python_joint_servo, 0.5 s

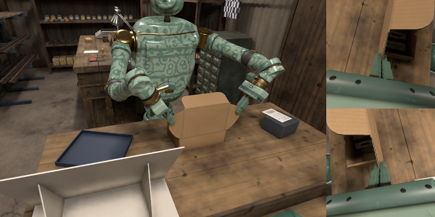R joints 63 20 -19 74 118 -135 -9, 595 -172 166, 2 58 -81, 100 -4 0, 2. L joints 84 30 -66 66 131 -98 -31, 608 128 168, -2 -57 -82, -100 5 -1, 2. Torso joints 287. Base. Camera 1201 -440 583, -82 31 -48, 35 94 2
right.servo_j([1.093, 0.348, -0.331, 1.296, 2.054, -2.354, -0.156])
right.gripper.move(0.002)
left.servo_j([1.465, 0.524, -1.144, 1.158, 2.288, -1.708, -0.544])
left.gripper.move(0.002)
torso.move(0.287)
base.move(0.000, 0.000, 0.000)

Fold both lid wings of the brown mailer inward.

right.servo_j([0.918, 0.387, -0.292, 1.658, 1.806, -2.186, 0.216])
right.gripper.move(0.000)
left.servo_j([1.434, 0.692, -1.204, 1.549, 1.982, -1.385, -0.070])
left.gripper.move(0.000)
